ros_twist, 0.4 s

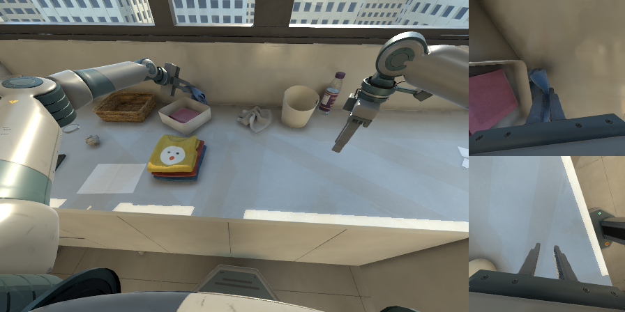R 546 -300 163, 0 0 -100, -87 50 0, 36. L 933 317 147, 71 -39 -58, 51 -28 81, 13. Base. Head 6 48. Camera 135 8 521, 67 7 -74, 10 -99 0

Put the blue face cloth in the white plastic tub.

right_twist: {linear: {x: 0.000, y: 0.000, z: 0.000}, angular: {x: 0.00, y: 0.00, z: 0.00}}
right_gripper: {position: 0.036}
left_twist: {linear: {x: -0.063, y: 0.034, z: -0.044}, angular: {x: 0.04, y: 0.07, z: -0.02}}
left_gripper: {position: 0.010}
cmd_vel: {linear: {x: 0.000, y: 0.000}, angular: {z: 0.000}}
head: {pan: 0.00, tilt: 0.00}
